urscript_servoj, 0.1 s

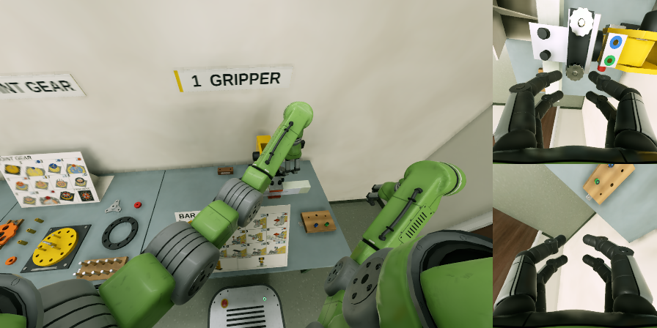R joints 50 -38 96 65 47 -130 -43, 353 -520 1064, 22 -26 -94, 77 64 0, 24, tips 19 -20 147, 18 20 147, -18 20 147, -18 -20 146. L joints -41 58 8 50 60 -146 -75, 545 -217 1078, 4 -6 -100, 100 9 3, 39, tips 19 28 146, 18 -27 146, -18 -27 146, -18 27 146. Torso joints 767. Base. Camera 111 -10 1611, 65 -6 -76, -9 -100 0
servoj([0.8710, -0.6600, 1.6828, 1.1327, 0.8210, -2.2667, -0.7500]) # right
rq_move(206) # right
set_thumb([0.019, -0.020, 0.147]) # right
set_index([0.018, 0.020, 0.147]) # right
set_middle([-0.018, 0.020, 0.147]) # right
set_ring([-0.018, -0.020, 0.146]) # right
servoj([-0.7189, 1.0168, 0.1328, 0.8732, 1.0404, -2.5406, -1.3113]) # left
rq_move(176) # left
set_thumb([0.019, 0.028, 0.146]) # left
set_index([0.018, -0.027, 0.146]) # left
set_middle([-0.018, -0.027, 0.146]) # left
set_ring([-0.018, 0.027, 0.146]) # left
set_torso([0.767])
set_base([0.000, 0.000, 0.0000])

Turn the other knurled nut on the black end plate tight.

set_index([0.018, 0.021, 0.147]) # right
set_middle([-0.018, 0.020, 0.146]) # right
servoj([-0.7167, 0.9957, 0.1969, 0.8149, 0.9642, -2.4780, -0.8564]) # left
rq_move(177) # left
set_middle([-0.018, -0.026, 0.146]) # left
set_base([0.000, 0.000, -0.0002])
